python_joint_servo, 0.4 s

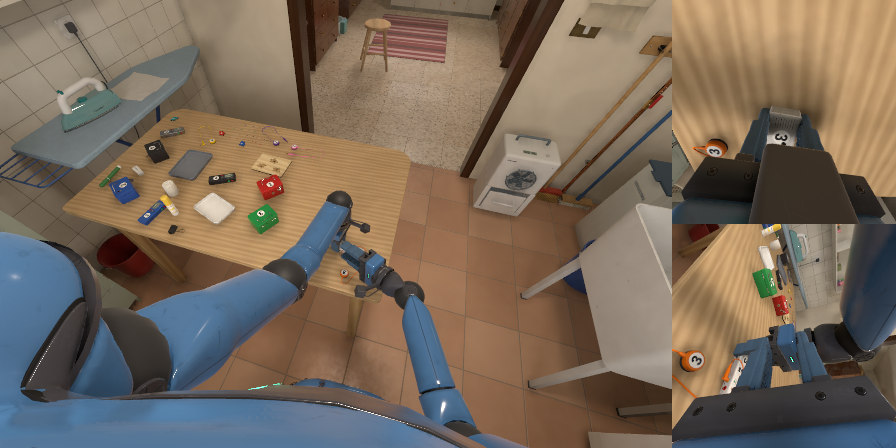R joints -19 -1 85 81 -40 9, 515 86 140, 51 85 -17, 19 9 98, 34. L joints -9 33 48 0 -81 86, 608 132 17, 0 0 -100, 97 -23 0, 37. Torso joints 747. Base. Camera 101 17 863, 57 14 -81, 24 -97 0
right.servo_j([-0.339, -0.022, 1.491, 1.421, -0.689, 0.164])
right.gripper.move(0.034)
left.servo_j([-0.158, 0.573, 0.840, -0.003, -1.416, 1.497])
left.gripper.move(0.037)
torso.move(0.747)
base.move(0.000, 0.000, 0.000)

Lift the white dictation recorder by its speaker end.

right.servo_j([-0.347, -0.010, 1.471, 1.440, -0.681, 0.152])
left.servo_j([-0.156, 0.550, 0.946, -0.003, -1.499, 1.495])
left.gripper.move(0.027)
